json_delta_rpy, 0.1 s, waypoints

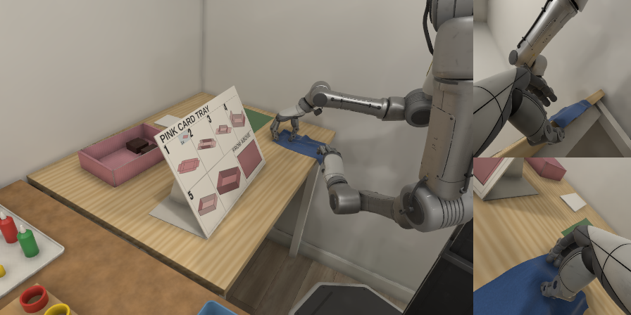R 591 -130 16, 0 0 -100, 80 60 0, 36, tips 14 23 134, 25 74 135, 6 75 135, -11 74 131. L 381 -118 12, 66 -57 -50, -38 32 -87, 50, tips 13 -17 134, 25 -84 136, 7 -84 136, -12 -85 131. Base. Camera -43 835 630, 57 -62 -54, -70 -71 7

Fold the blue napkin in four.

{"right": {"position": {"x": -1.1, "y": -1.0, "z": -4.0}, "rotation": {"roll": -0.1, "pitch": -0.1, "yaw": 0.6}, "grip": 0.26, "thumb": {"thumb_x": 1.0, "thumb_y": 5.0, "thumb_z": 0.0}, "index": {"index_x": 0.0, "index_y": -5.0, "index_z": 0.0}, "middle": {"middle_x": 0.0, "middle_y": -4.0, "middle_z": 0.0}, "ring": {"ring_x": 0.0, "ring_y": -5.0, "ring_z": 0.0}}, "left": {"position": {"x": 0.4, "y": 0.6, "z": 0.3}, "rotation": {"roll": 0.4, "pitch": 0.4, "yaw": -0.1}, "grip": 0.49, "thumb": {"thumb_x": -0.2, "thumb_y": 0.1, "thumb_z": 0.0}, "index": {"index_x": 0.0, "index_y": 0.2, "index_z": 0.0}, "middle": {"middle_x": 0.0, "middle_y": -0.4, "middle_z": 0.0}, "ring": {"ring_x": 0.0, "ring_y": -0.2, "ring_z": 0.0}}, "base": {"forward": 0.3, "left": -0.2, "turn_left": 0.0}}
